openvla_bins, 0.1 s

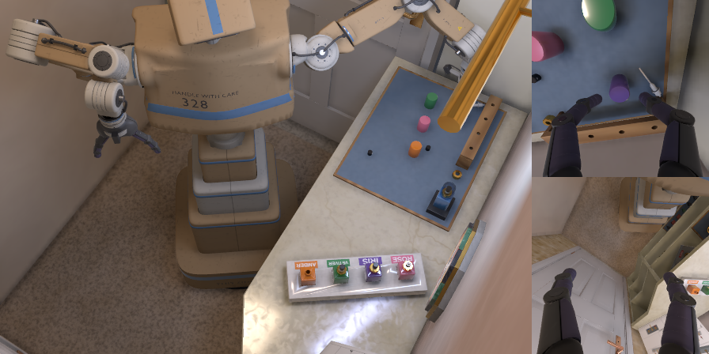R -344 -64 1587, 2 47 88, 100 -7 2, 126, tips 0 -74 146, 0 74 147. L 618 -219 1986, 14 55 83, 64 -69 34, 55, tips 0 36 146, 0 -35 147. Base. Camera 2571, -2 -47 -88

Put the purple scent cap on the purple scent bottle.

128 128 128 128 128 128 255 128 128 128 128 128 128 127 128 127 133 126 137 112 128 128 128 128 128 128 128 128 128
